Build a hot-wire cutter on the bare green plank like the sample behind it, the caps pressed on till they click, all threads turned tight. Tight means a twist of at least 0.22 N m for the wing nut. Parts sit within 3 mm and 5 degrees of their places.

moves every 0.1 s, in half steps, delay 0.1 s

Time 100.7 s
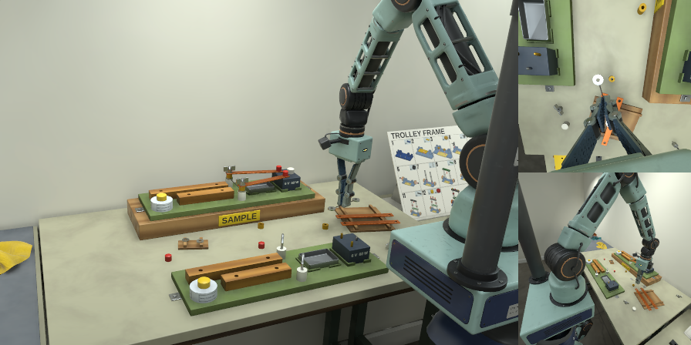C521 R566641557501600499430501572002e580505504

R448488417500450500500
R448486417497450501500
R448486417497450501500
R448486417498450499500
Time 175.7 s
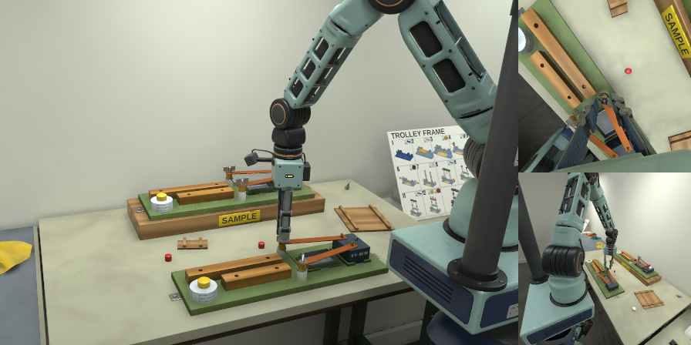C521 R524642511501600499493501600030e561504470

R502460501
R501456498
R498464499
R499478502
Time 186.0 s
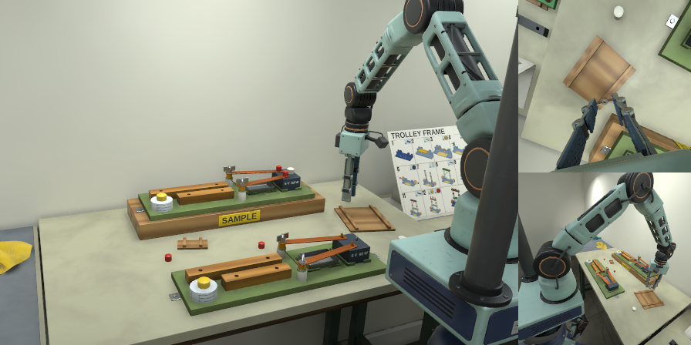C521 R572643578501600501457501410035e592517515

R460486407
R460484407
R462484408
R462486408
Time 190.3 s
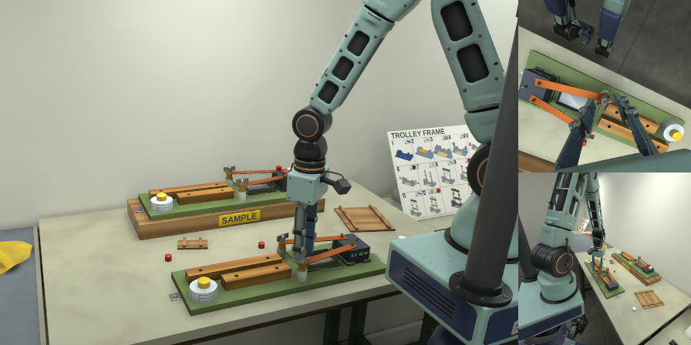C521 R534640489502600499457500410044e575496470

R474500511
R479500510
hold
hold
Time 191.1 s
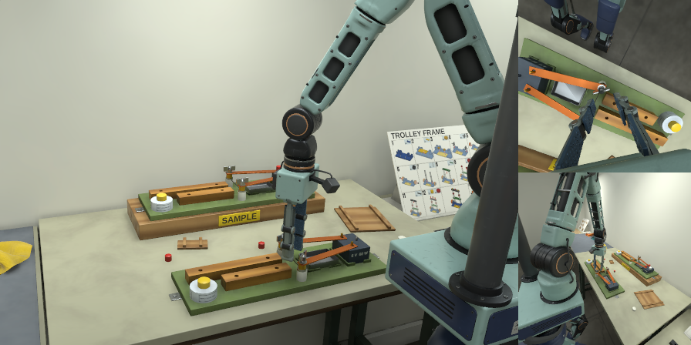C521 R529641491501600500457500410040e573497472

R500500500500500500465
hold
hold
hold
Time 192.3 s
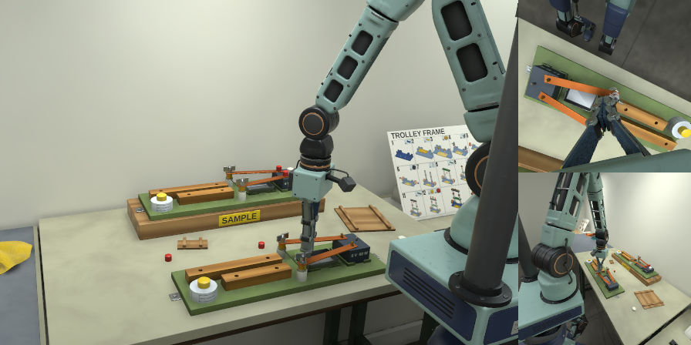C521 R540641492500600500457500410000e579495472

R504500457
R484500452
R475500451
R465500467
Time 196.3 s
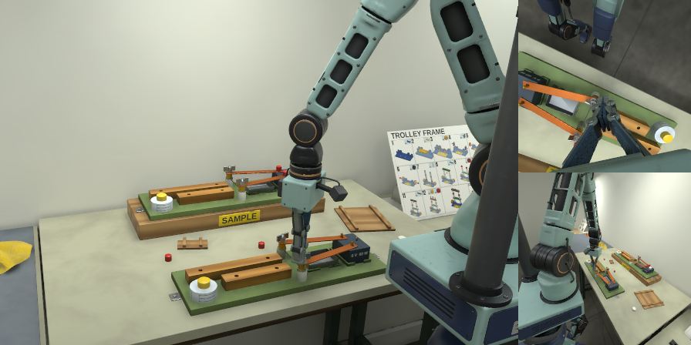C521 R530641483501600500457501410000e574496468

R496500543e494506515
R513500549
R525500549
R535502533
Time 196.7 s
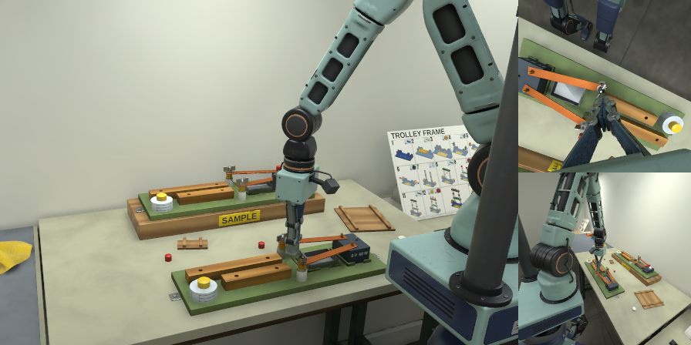C521 R529641492501600500457500410000e572498472

R542500506
R548500484
R549500475
R533500467
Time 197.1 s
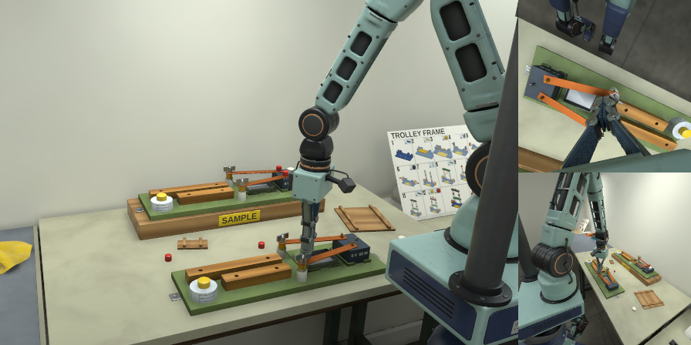C521 R539641493500600500457500410000e577496473

R503500459
R485500450
R475500449
R465500467
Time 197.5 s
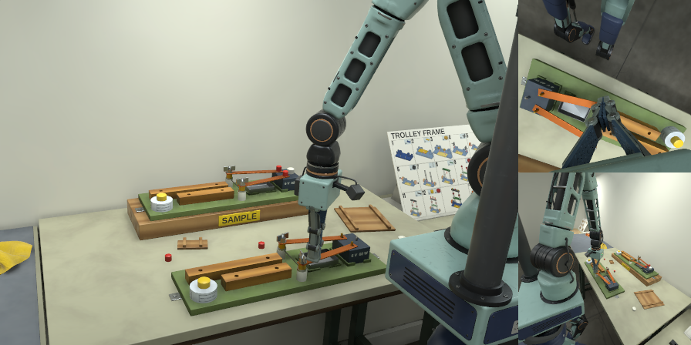C521 R539641484501600500457501410000e578494468

R458502494
R452500514
R451500525
R467500535
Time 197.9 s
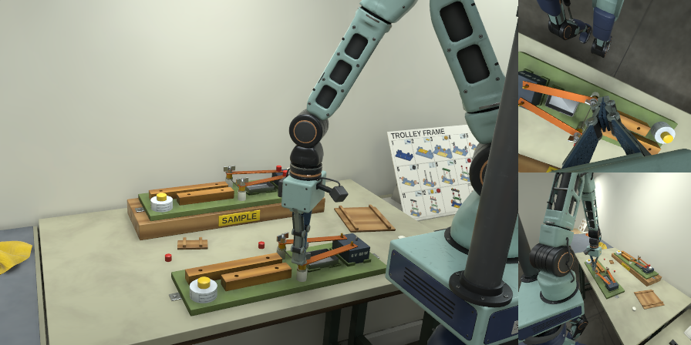C521 R530641483501600500457501410000e573496467

R496500543
R509500539
hold
R502500505
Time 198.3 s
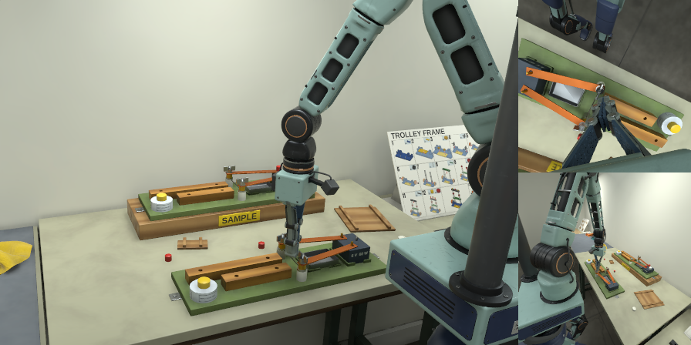C521 R528641491501600499457500410000e572498472

hold
hold
R502500501500500500540
R500500500500500500540
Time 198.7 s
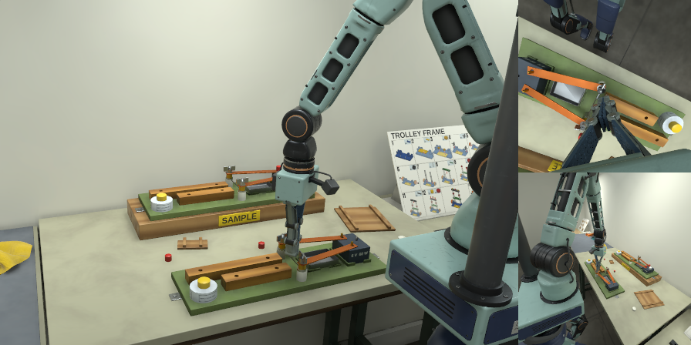C521 R528641491501600500457500410000e572498472

R500500500500500500540
R503502499500500500537
hold
R500500500
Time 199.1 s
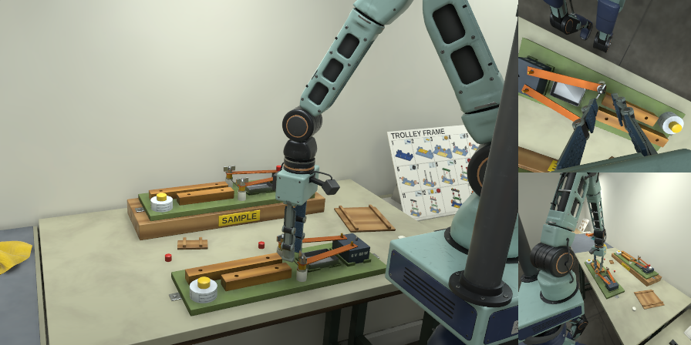C521 R529642491500600500457500410042e572498472

hold
hold
R506500496
R518500491
R524500488
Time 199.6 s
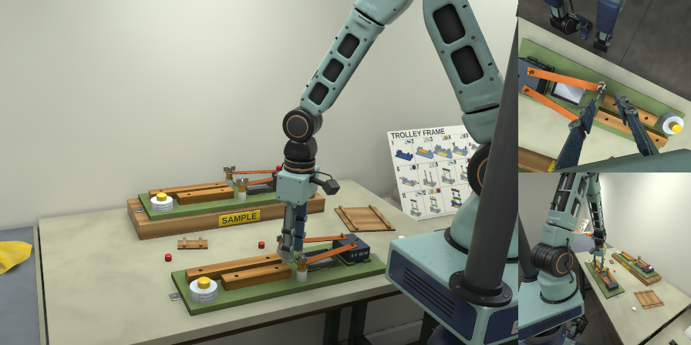C521 R529642491500600500457500410044e572498472

R524500488
R518500491
hold
hold
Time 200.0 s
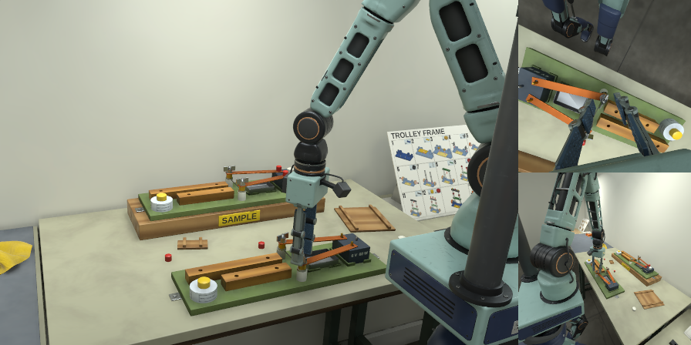C521 R534642488500600500457500410044e575496470

hold
hold
R500500500500546500473
R500500500500590500500
R500500500500606500500
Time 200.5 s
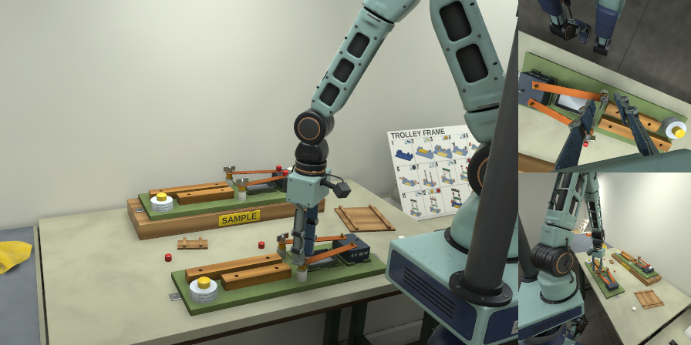C521 R534642488500600500445500416044e575496469

R500500500500606500500
R500500500500606500500
R500500500500604500500
R500500500500604500500
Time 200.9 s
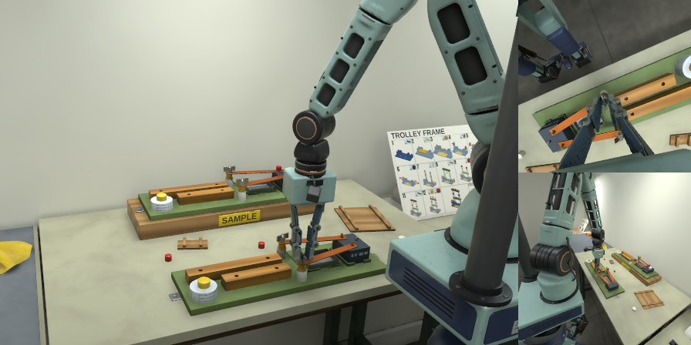C521 R534642488501600500402501482017e572496464

R500500500500606500500
R500500500500606500500
R500500500500602500500
R500500500500580500500
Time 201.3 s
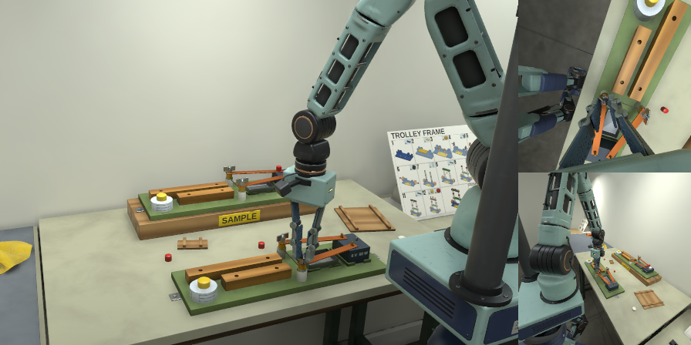C521 R534642488501600500419501559018e569497459

R500500500501556498500
R500500500501538498500
R500500500500524500500
R500500500500512500497
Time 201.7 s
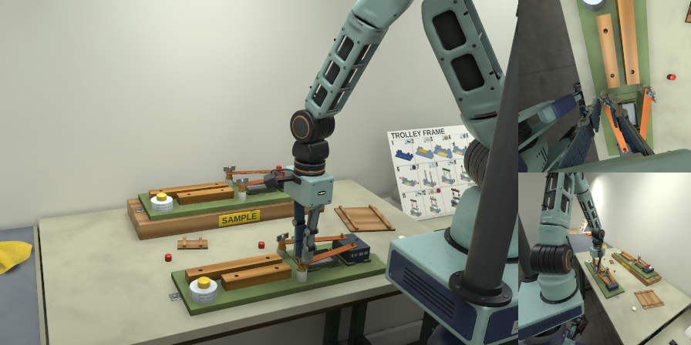C521 R534641488502600500453501588019e567498455

R500500500500506500500
hold
hold
hold
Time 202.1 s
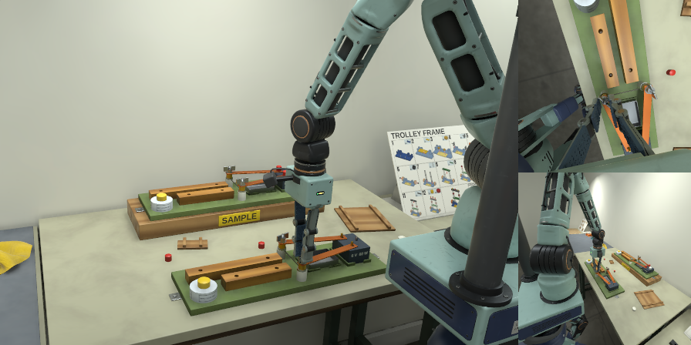C521 R534641488501600500457501590019e567498455

hold
R500500500500502500510
hold
hold
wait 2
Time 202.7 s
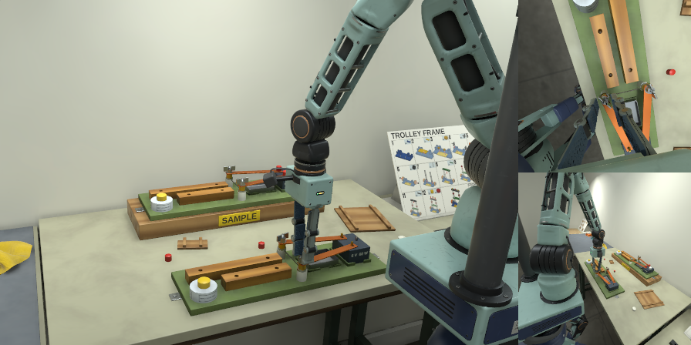C521 R534641488501600500458501591030e567498455

hold
R500474500500500500504
R500448504
R490440524
R475450548
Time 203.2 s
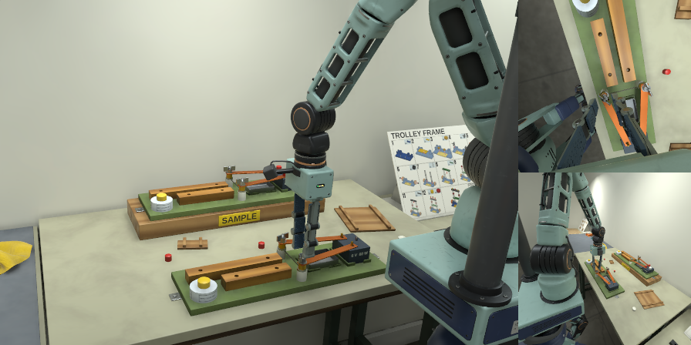C521 R534636488501600500458501591033e571495453

R462476570
R458504582
R456520585
R455524587
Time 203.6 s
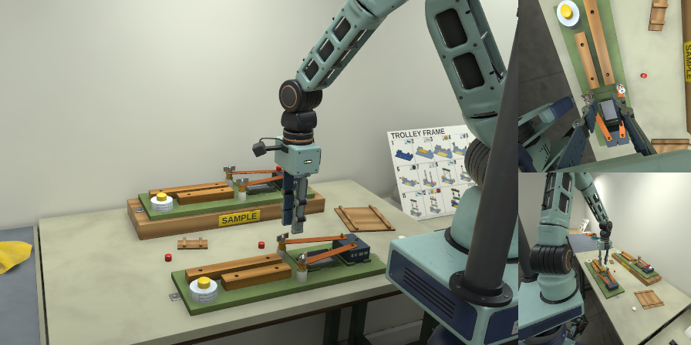C521 R527630502502600499458501591034e568497457

R456524585
R458528582
R464536571
R470546559
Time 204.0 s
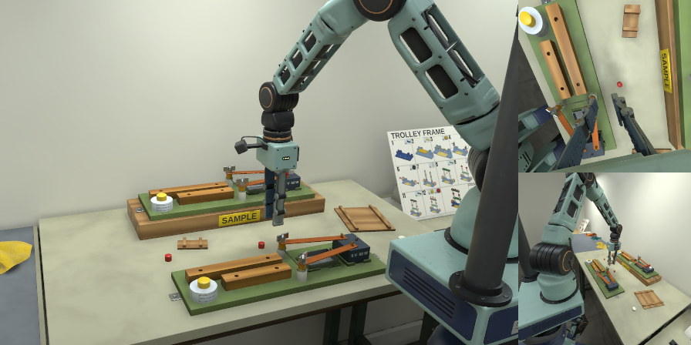C521 R517636521502600499458502591034e555508468

R481550537
R491546513
R499528502
hold
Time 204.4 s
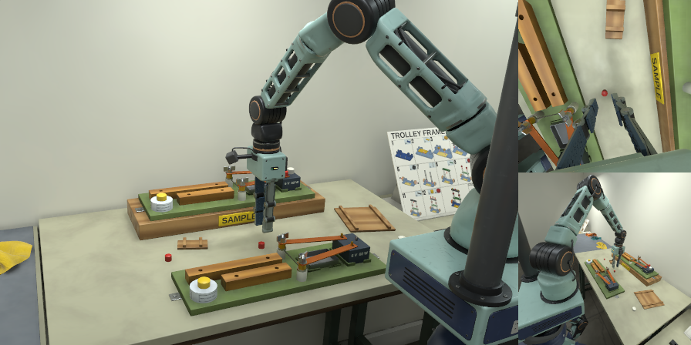C521 R513647530502600499458502591034e548518477

R500500500
hold
hold
R498520499
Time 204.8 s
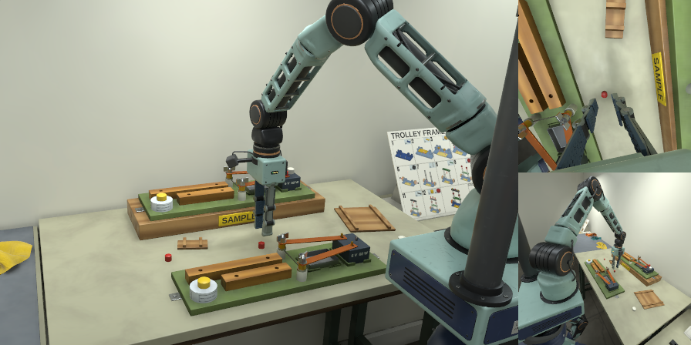C521 R513647530501600499458501591034e548518477

R496540498501500503500
R496546500
R500540500
R498524499
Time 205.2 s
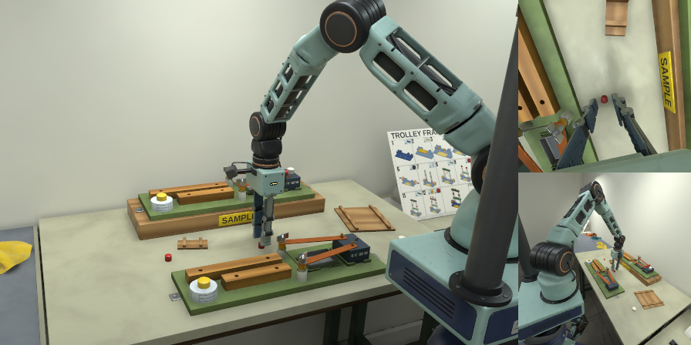C521 R512655530500600500458500591034e546521479

hold
hold
hold
R502500501500500500475
hold
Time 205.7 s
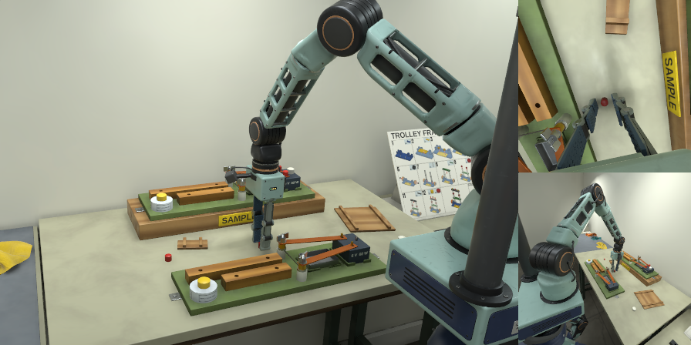C521 R512657529500600500458500591034e545523479

R500500500
hold
hold
hold
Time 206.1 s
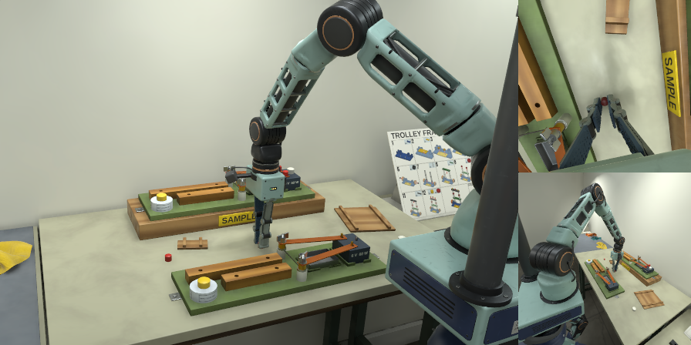C521 R512657530500600500458500591015e545523480

hold
hold
R505472498
R518446496
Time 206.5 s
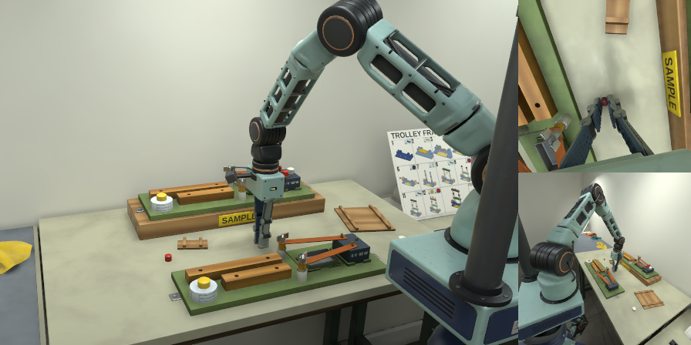C521 R512656529500600500458500591015e545523480

R546438490e536450474
R573444486
R588454482
R596464479
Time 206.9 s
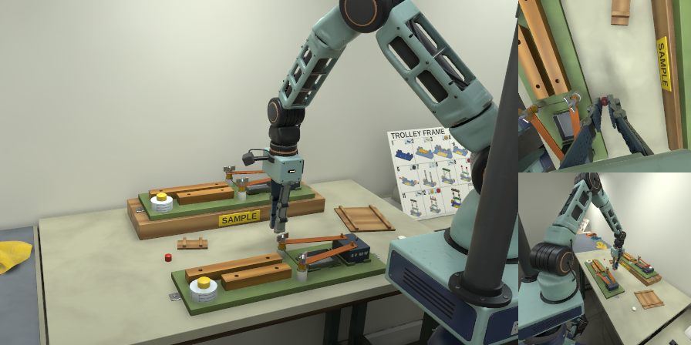C521 R524643527499600500458500591015e553512475

R599470479
R598470480
R595472481
R591480481
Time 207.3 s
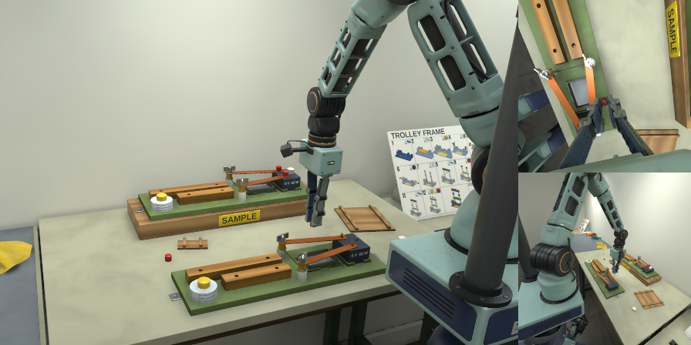C521 R545636522499600500458500591015e567500471

R573500486
R553516489
R528514494
hold
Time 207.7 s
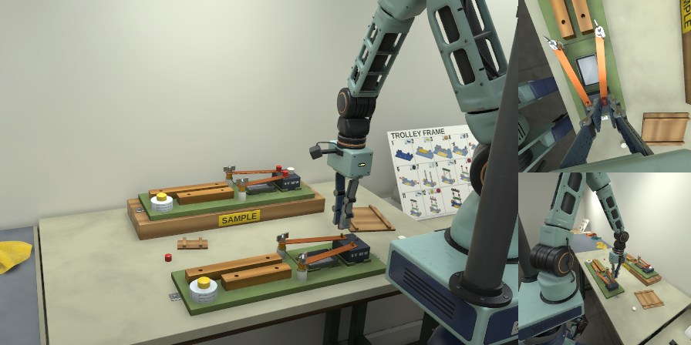C521 R560637519500600500458500591015e576496471

R500500500
hold
hold
R499506502498500499500
R499514502
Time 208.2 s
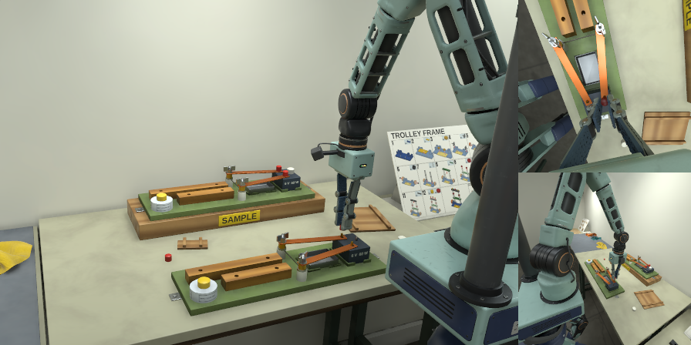C521 R560637519500600500458500591015e576496471

R500516500
R500514500
R500514500
R500514500
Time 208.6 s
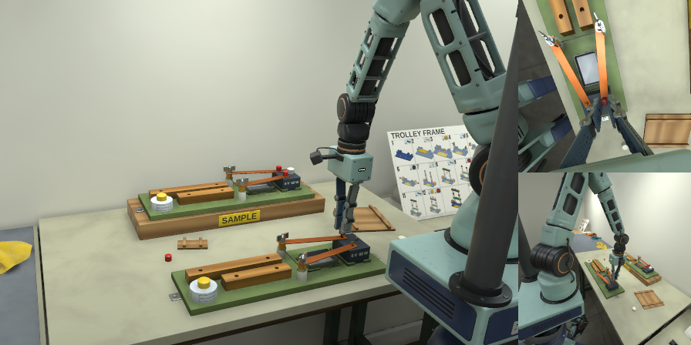C521 R560640519500600499458501591015e574497473

hold
hold
R500508500
R500514500
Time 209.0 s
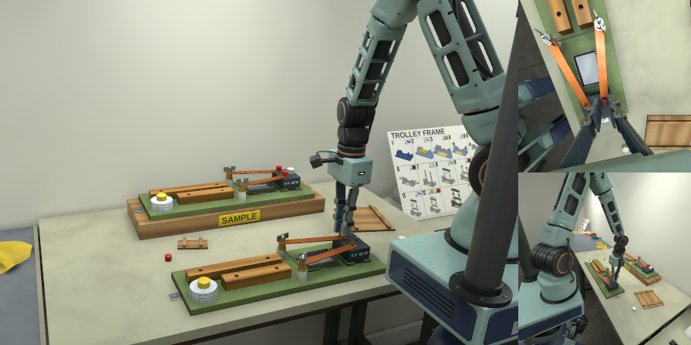C521 R560642519500600499458501591015e573498474

R500518500
R500524500
R500524500
hold
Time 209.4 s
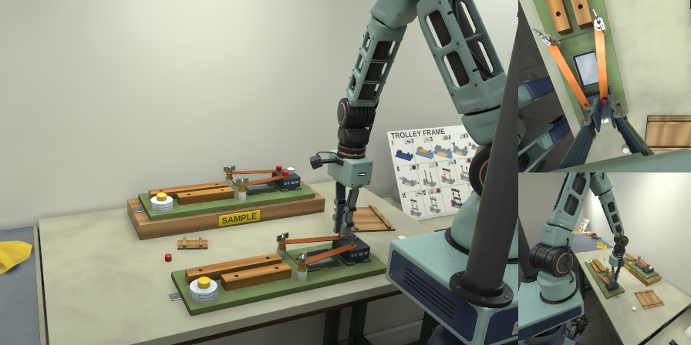C521 R560642519500600499458501591015e573498475

hold
hold
R500512500
R500506500
R500500500
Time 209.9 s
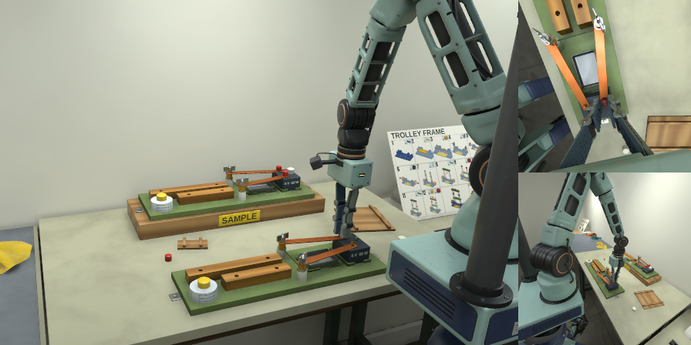C521 R560643519500600499458501591014e573499475

R500496500
hold
hold
hold
R500494500500502500513
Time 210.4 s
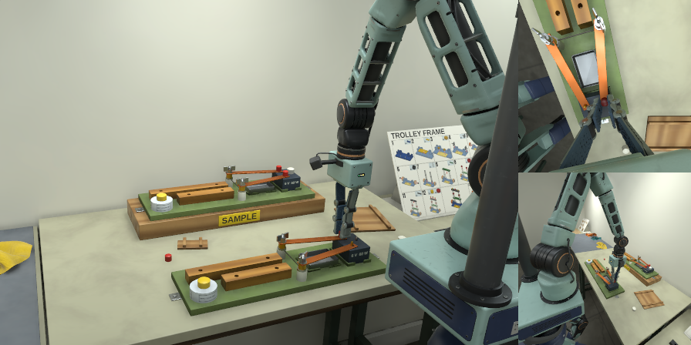C521 R560643519500600499458501591014e573499475

hold
R500494500500500500500
hold
R500502500
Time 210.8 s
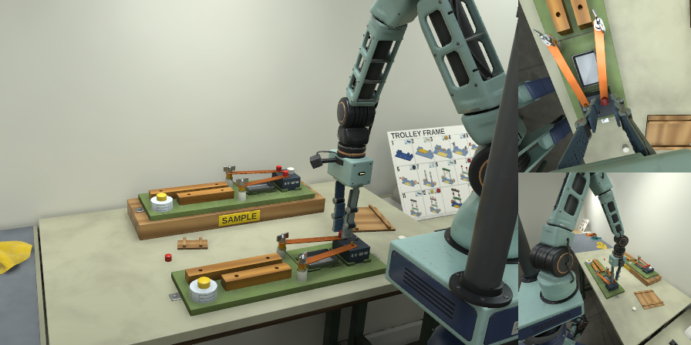C521 R560642519500600499459501591028e573498474

hold
hold
hold
R503478499500500500510
R507454504
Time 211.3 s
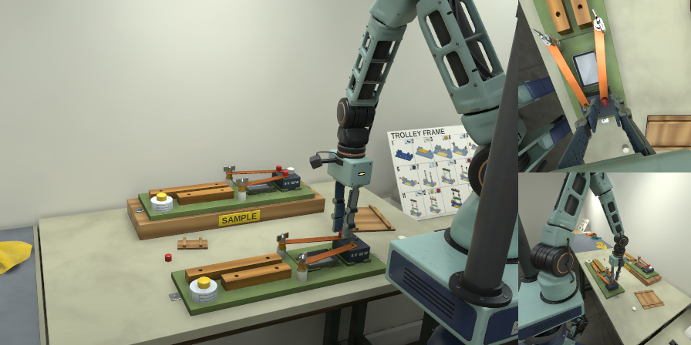C521 R560642519500600499459501591028e573498474

R530452516
R558470532
R573492542
R578510545
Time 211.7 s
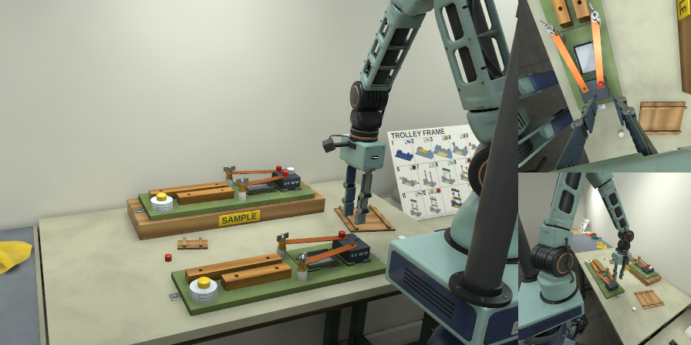C521 R569633524500600499459501591038e581494471

R578520545
R580522546
R580522546
R576522544
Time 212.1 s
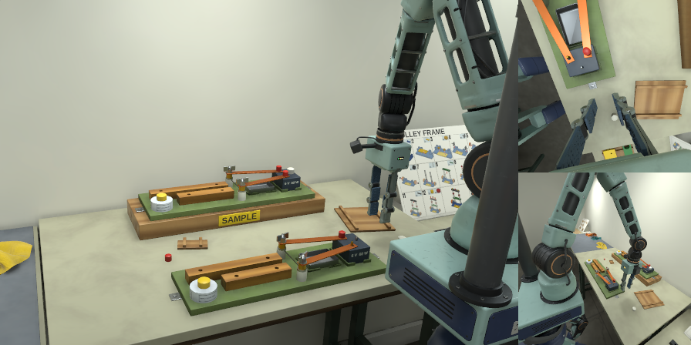C521 R586637534500600498459501591038e584496481

R575526543
R567530536501500498500
R549534527
R533536519
